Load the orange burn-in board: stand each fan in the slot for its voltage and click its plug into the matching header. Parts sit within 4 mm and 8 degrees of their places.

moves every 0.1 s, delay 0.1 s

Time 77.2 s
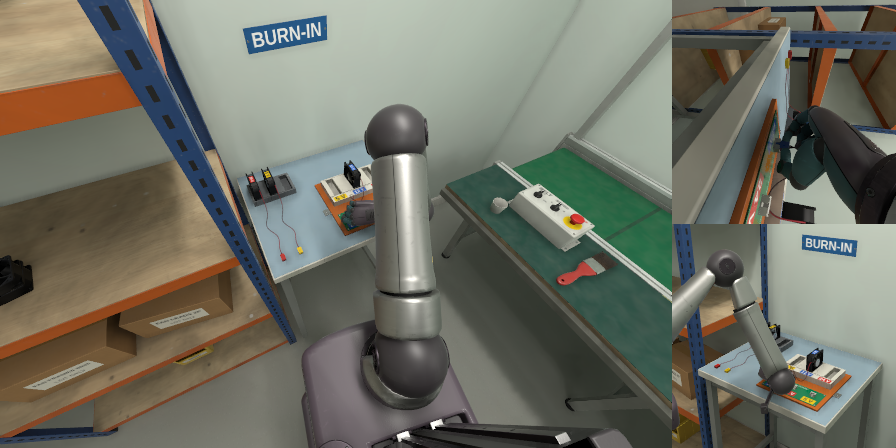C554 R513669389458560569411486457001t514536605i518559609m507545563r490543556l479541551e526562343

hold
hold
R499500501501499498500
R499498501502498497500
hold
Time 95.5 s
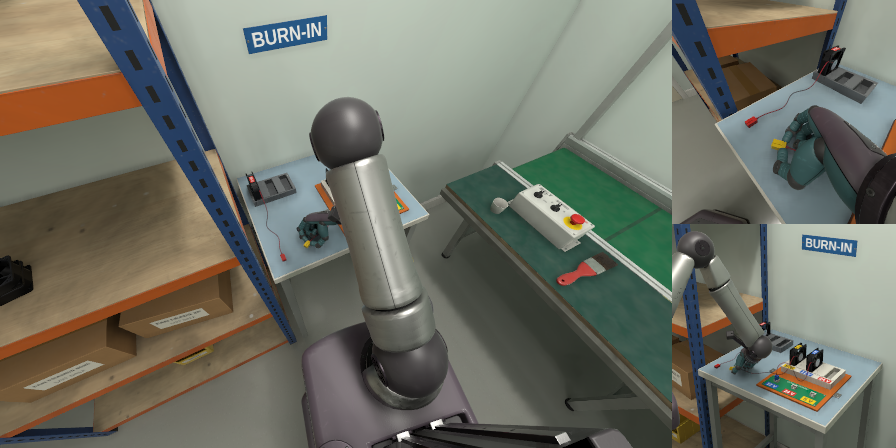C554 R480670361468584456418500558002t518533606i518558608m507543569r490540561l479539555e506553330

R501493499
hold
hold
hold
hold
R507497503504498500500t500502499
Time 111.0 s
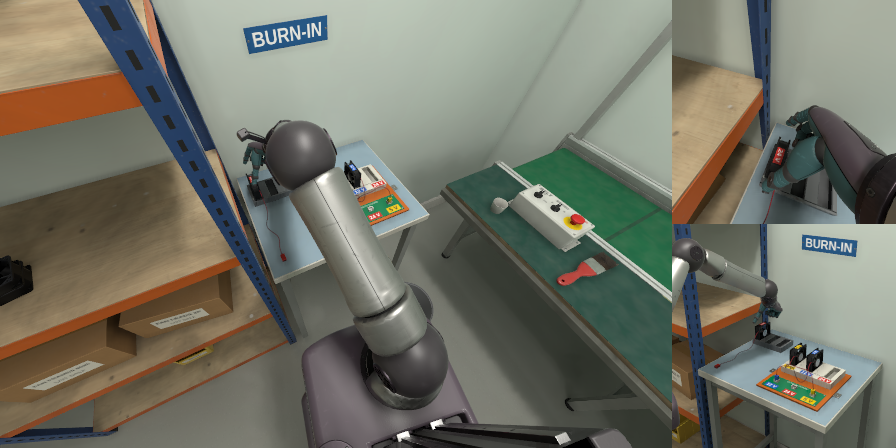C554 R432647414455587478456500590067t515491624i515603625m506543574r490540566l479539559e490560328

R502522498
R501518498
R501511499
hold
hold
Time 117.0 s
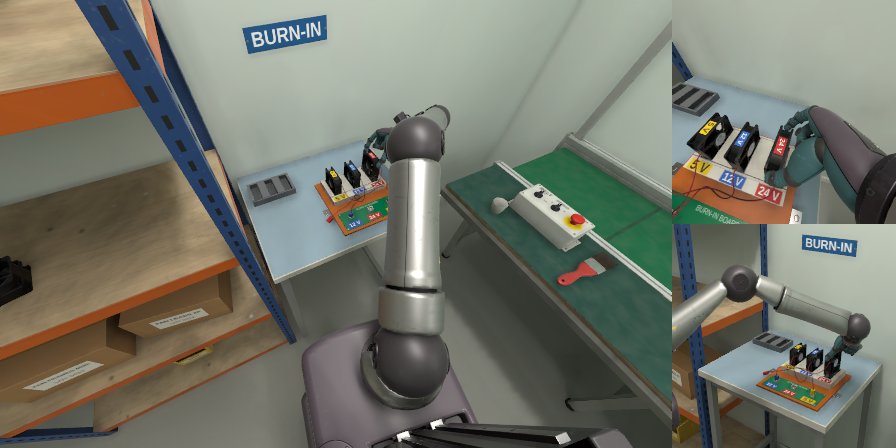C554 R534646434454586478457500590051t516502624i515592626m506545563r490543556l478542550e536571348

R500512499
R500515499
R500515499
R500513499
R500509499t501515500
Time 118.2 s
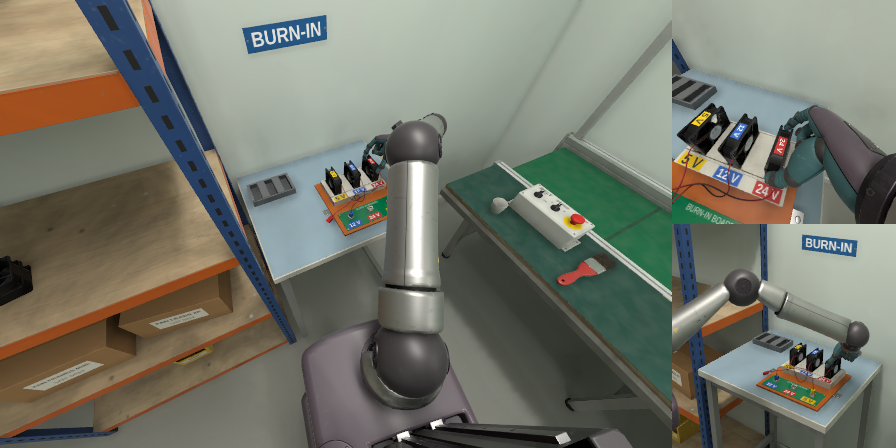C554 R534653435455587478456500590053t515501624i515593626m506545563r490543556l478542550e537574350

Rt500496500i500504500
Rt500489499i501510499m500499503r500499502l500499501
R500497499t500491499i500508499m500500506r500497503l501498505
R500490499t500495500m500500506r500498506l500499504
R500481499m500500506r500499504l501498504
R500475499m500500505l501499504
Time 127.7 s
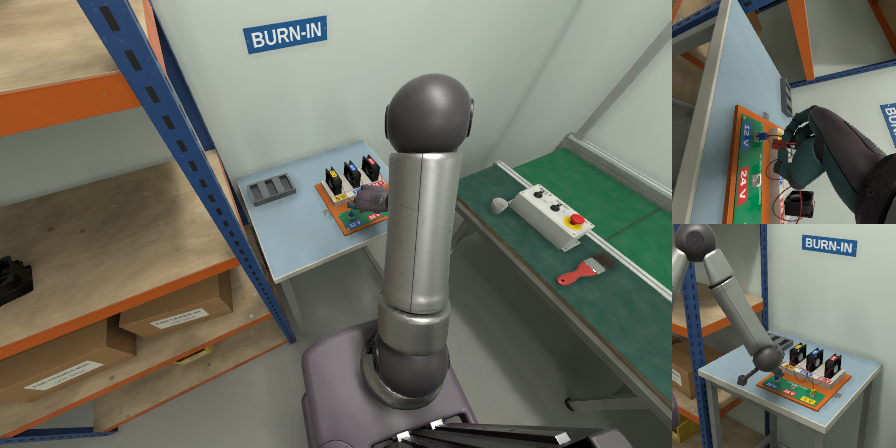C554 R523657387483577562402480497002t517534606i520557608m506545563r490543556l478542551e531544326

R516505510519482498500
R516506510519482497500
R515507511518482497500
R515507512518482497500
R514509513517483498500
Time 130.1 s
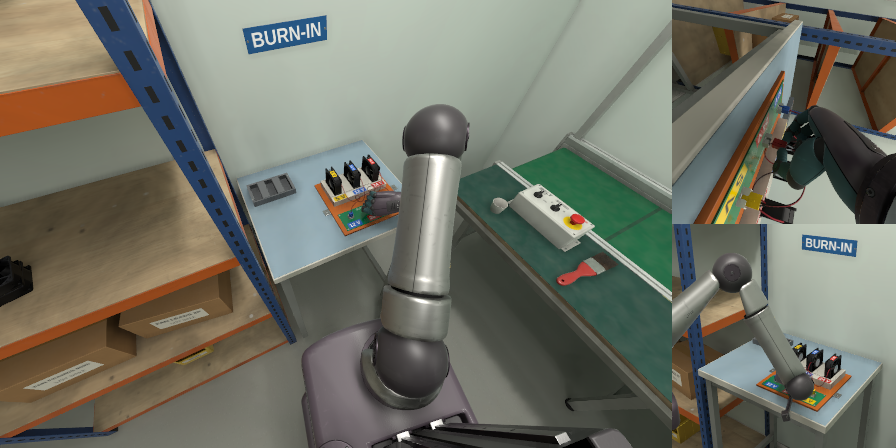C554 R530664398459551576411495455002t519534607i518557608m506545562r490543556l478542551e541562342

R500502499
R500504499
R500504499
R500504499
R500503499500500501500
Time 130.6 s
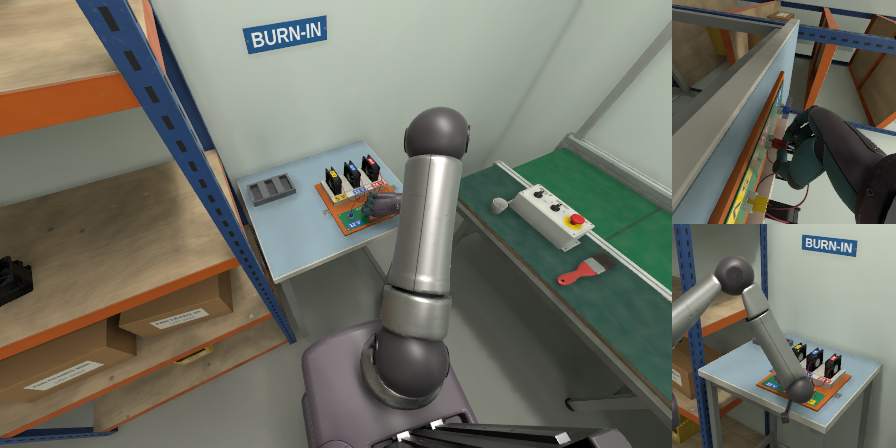C554 R530666398458551575411491456002t519534607i518557608m506545562r490543556l478542551e543564343

R500503499500500502500
R500503499499501503500
hold
R501502499499502502500
hold
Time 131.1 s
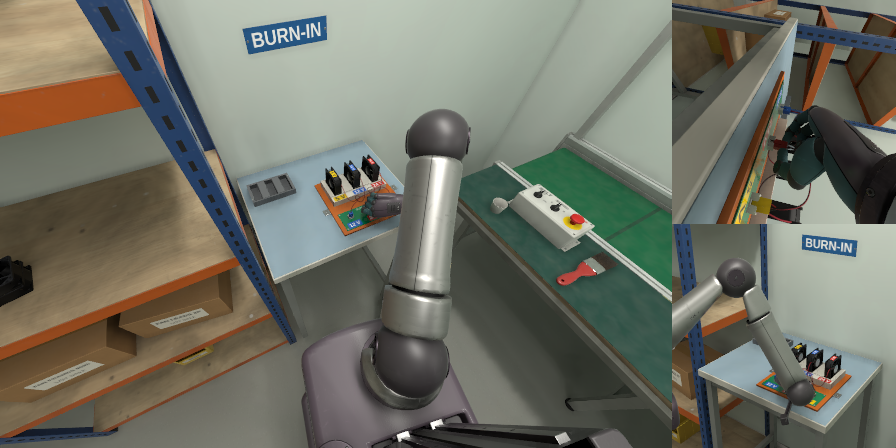C554 R530666398457550575411488457002t518534606i518557608m506545562r490543556l478542551e544565344

hold
R500502499
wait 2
Rt502512494i503487491m500500502r500500501l500500501
Rt503521488i505480485
R501503498499501501500t504525484i506477481m500500501
R501505498499502502500i506476481l501500500
R501507497t504525484m500500499r500500499
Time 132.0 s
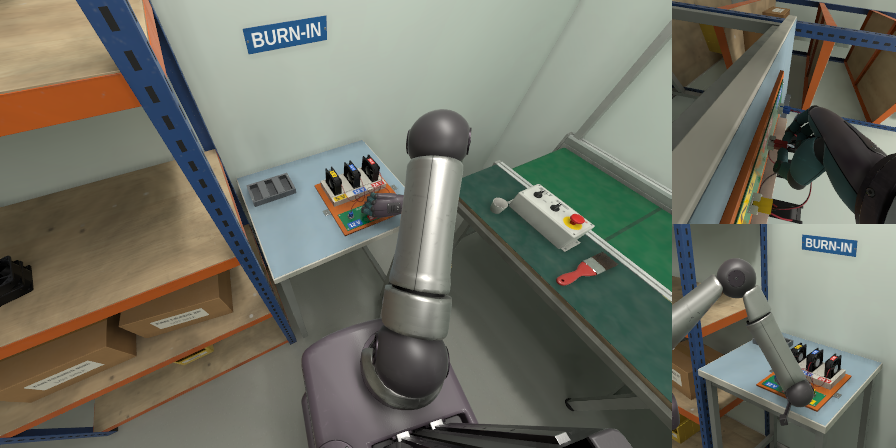C554 R530666398457550576410487458002t518534606i518557608m506545564r490543557l478542552e544565344

R502508497498502502500l500500499
R502509497498502503500i506476480
R502509497498502503500
R503508496498502503500
R503509496498501503500
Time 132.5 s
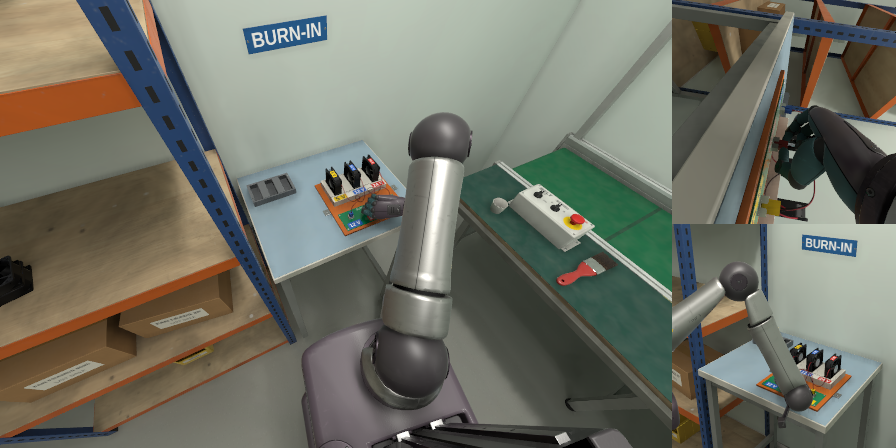C554 R530668398457549576410483460001t516535606i518557609m506545563r490543556l478542551e545567345

R503510496
R503511495499499501500t505524483i506475480
R502510496
hold
R501505498500499498500
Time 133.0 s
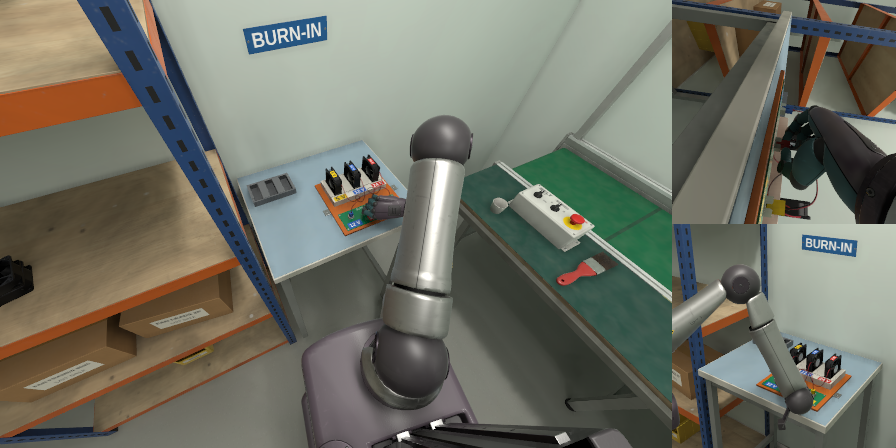C554 R530669398456549575410480460000t513536605i518558609m506545563r490543556l478542551e547569346

R500501499501499496500
R499500499
hold
hold
hold
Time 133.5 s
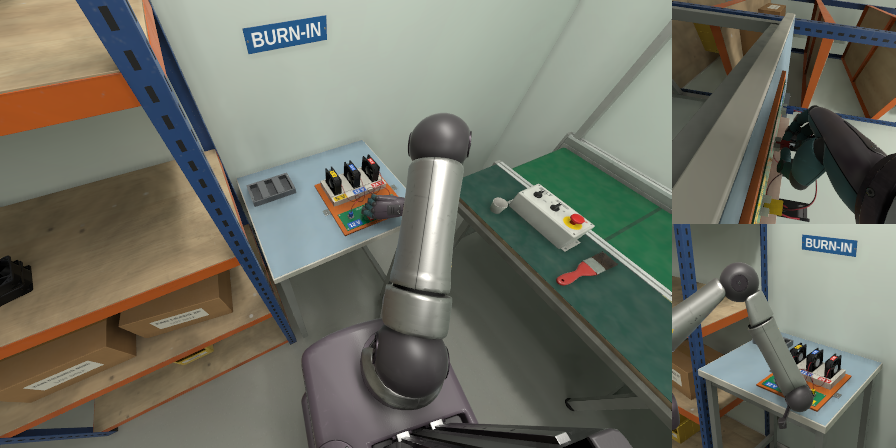C554 R530668398457550575410484459000t514536605i518558609m506545563r490543556l478542551e545567345

R500499500501499498500
R499498500501499497500
hold
hold
hold
R499499500501499500500
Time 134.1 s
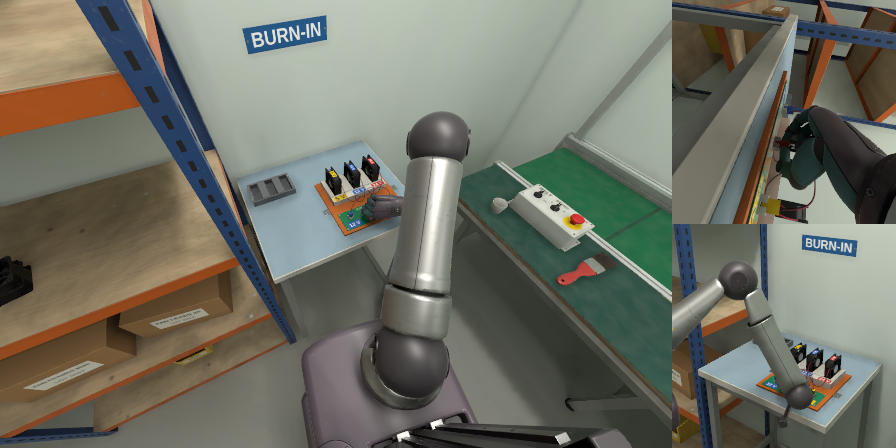C554 R530668398458551575410487459000t515536605i518558609m506545563r490543556l478542551e544566345

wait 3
R500499499500500500500t502513493i503486491
Rt499500500i500499500
Rt500498500i500502500
Rt500496500i500504500
R500500500t500490500i499511499m500499503r500499502l500500501
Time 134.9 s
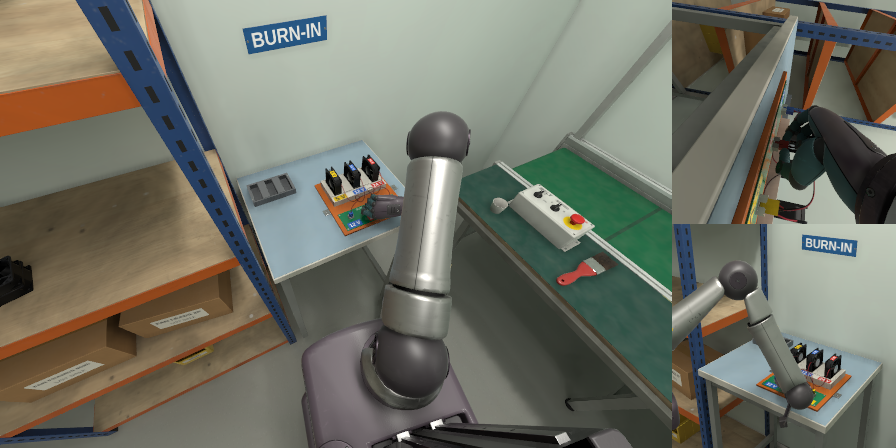C554 R530668398457550575410487458003t515534606i518559609m506545563r490543556l478542551e544566345

Rt499478504i497524499m500500506r500499504l500500503
R500498499t499480512i497527513m500500506l501499503
R501495498t500476517i498531516m500500506r500499506l501498506
R502487496t502474512i500521511m500499505
R503479493t502479505m500499504r500499505l500500503
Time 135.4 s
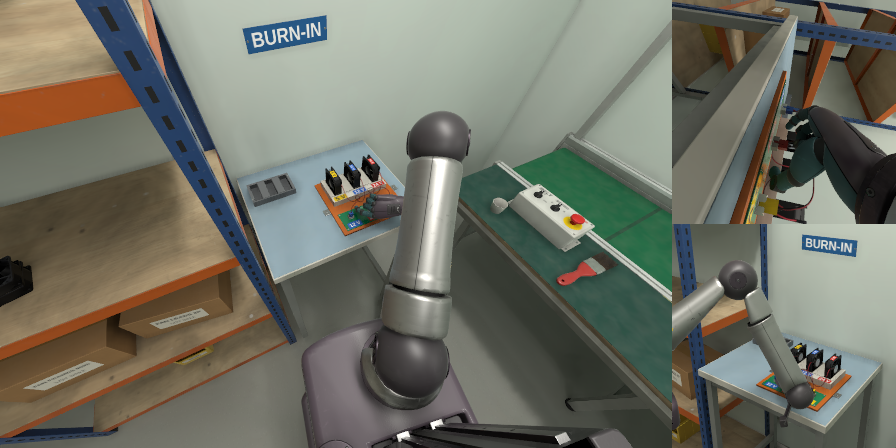C554 R530668398457550575410487458052t515504622i514599625m506544571r490541562l478540556e544566344

R506470487499500499500t500489500i501504499r500500502l500500502
R509464481498500498500t499496499r500500502l501500501
R513460472497500496500
R516459465495499494500l501499501
R518458459494499492500
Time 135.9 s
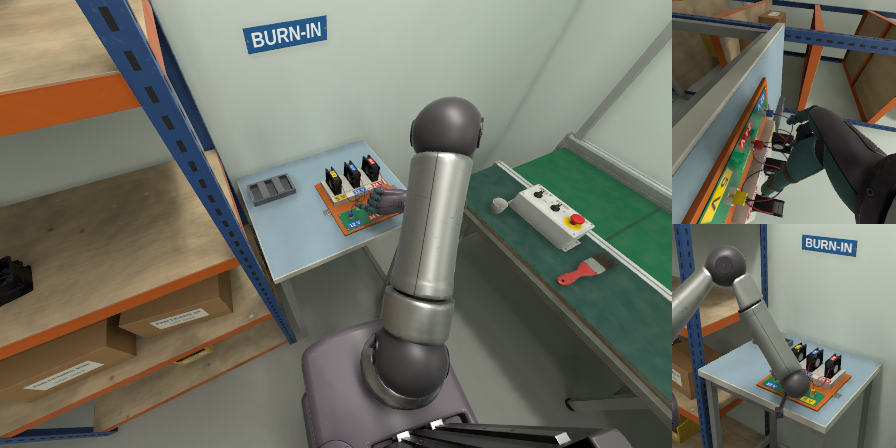C554 R534654390459554574410489458072t515487623i516606624m506543574r490541566l479539559e542554335

R519459458494499492500
R517464462494499493500
R514470468495499494500
R509480479
R505489488
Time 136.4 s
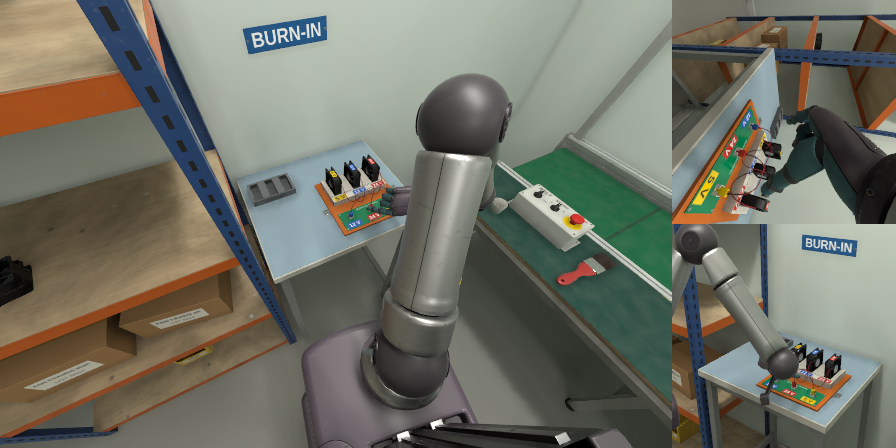C554 R540641377464562569409494458072t515487623i516606624m506543574r490541566l479539560e538541321

hold
hold
hold
hold
hold
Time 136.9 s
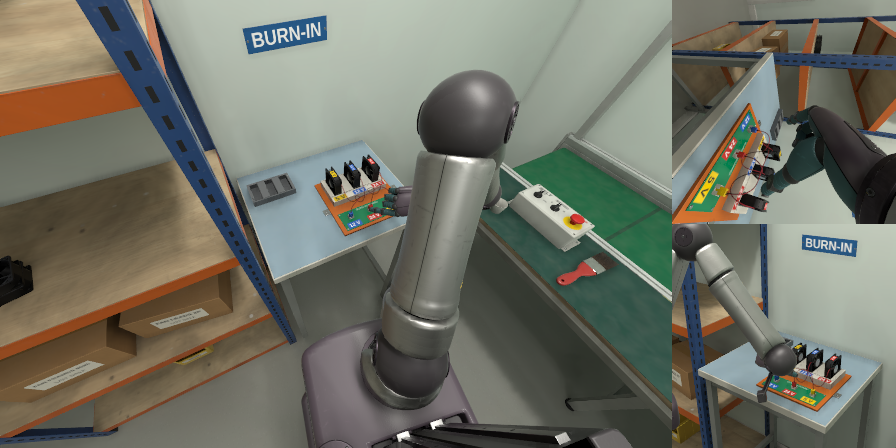C554 R541640376464563569410495458072t515487623i516606624m506543574r490541566l479539560e538540320

hold
hold
hold
hold
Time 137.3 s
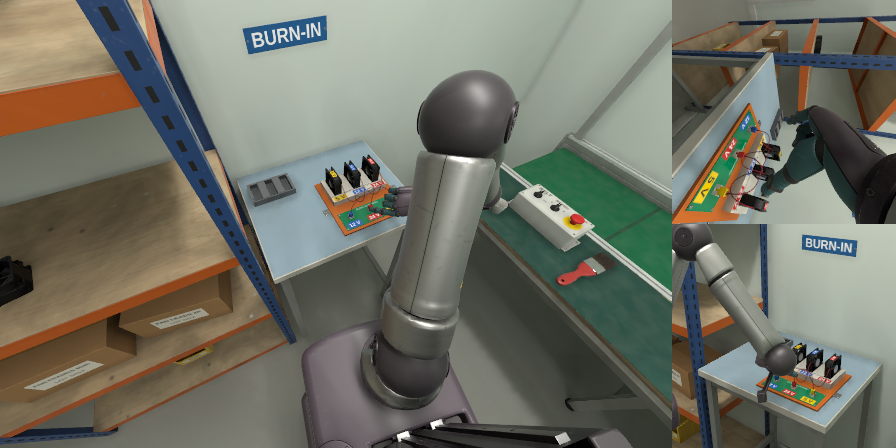C554 R541640376464563569410495458072t515487623i516606624m506543574r490541566l479539560e538540320

hold
hold
hold
hold
hold
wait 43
done
